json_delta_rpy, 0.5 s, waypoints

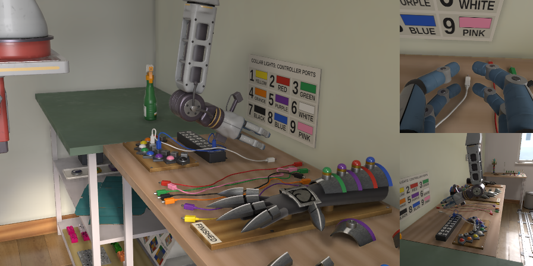R 777 5 71, 89 0 -46, 3 -100 5, 17, tips 18 -17 147, 18 16 146, -18 17 147, -18 -17 147. Base. Camera 81 -1144 451, 39 88 -26, 92 -40 1

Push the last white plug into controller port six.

{"arm": {"position": {"x": 9.2, "y": -4.0, "z": -18.0}, "rotation": {"roll": 3.3, "pitch": -2.1, "yaw": -2.1}, "thumb": {"thumb_x": 0.0, "thumb_y": -0.2, "thumb_z": 0.3}, "index": {"index_x": 0.0, "index_y": -0.1, "index_z": 0.0}, "middle": {"middle_x": 0.0, "middle_y": -0.1, "middle_z": 0.0}, "ring": {"ring_x": 0.0, "ring_y": -0.4, "ring_z": -0.3}}, "base": {"forward": 0.0, "left": -0.6, "turn_left": 0.0}}
